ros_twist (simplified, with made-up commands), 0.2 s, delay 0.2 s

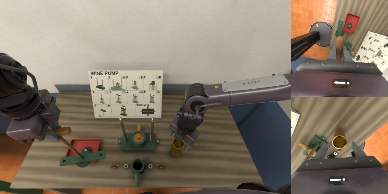R 357 -213 162, 0 0 -100, -82 -57 0, 80. L 346 198 412, 0 0 -100, 100 -1 0, 19. Base. Head -10 50. Camera 131 -14 776, 63 -12 -77, -18 -98 0

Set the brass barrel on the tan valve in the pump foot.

right_twist: {linear: {x: -0.004, y: -0.002, z: -0.028}, angular: {x: 0.00, y: 0.00, z: 0.00}}
right_gripper: {position: 0.080}
left_twist: {linear: {x: 0.000, y: 0.000, z: 0.000}, angular: {x: 0.00, y: 0.00, z: 0.00}}
left_gripper: {position: 0.000}
cmd_vel: {linear: {x: 0.000, y: 0.000}, angular: {z: 0.00}}
head: {pan: 0.00, tilt: 0.00}
